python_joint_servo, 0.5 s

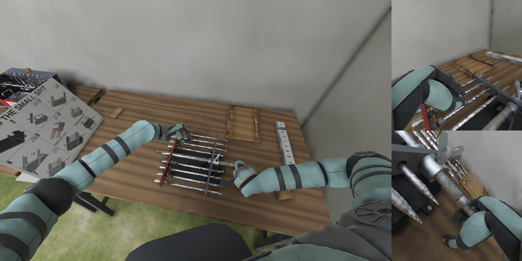R joints 30 61 -78 120 27 -94 141, 349 -277 32, 8 -3 -100, 90 -43 8, 29, tips 13 18 104, 18 59 105, 3 61 105. L joints 54 18 -57 66 99 -41 16, 496 -102 144, -32 -54 -78, -78 62 -11, 3, tips 13 -31 105, 18 -47 105, 3 -47 105. Torso joints 352. Base. Camera 89 -23 680, 63 -17 -75, -25 -97 1
right.servo_j([0.522, 1.063, -1.356, 2.092, 0.477, -1.648, 2.456])
right.gripper.move(0.029)
right.move_thumb(0.013, 0.018, 0.104)
right.move_index(0.018, 0.059, 0.105)
right.move_middle(0.003, 0.061, 0.105)
left.servo_j([0.945, 0.316, -0.998, 1.159, 1.722, -0.723, 0.274])
left.gripper.move(0.003)
left.move_thumb(0.013, -0.031, 0.105)
left.move_index(0.018, -0.047, 0.105)
left.move_middle(0.003, -0.047, 0.105)
torso.move(0.352)
base.move(0.000, 0.000, 0.000)

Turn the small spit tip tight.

right.servo_j([0.560, 1.116, -1.333, 2.167, 0.551, -1.688, 2.446])
right.gripper.move(0.030)
right.move_index(0.018, 0.060, 0.105)
left.servo_j([0.947, 0.315, -0.998, 1.157, 1.723, -0.725, 0.275])
left.move_thumb(0.013, -0.031, 0.104)
left.move_index(0.017, -0.048, 0.105)
left.move_middle(0.003, -0.047, 0.106)
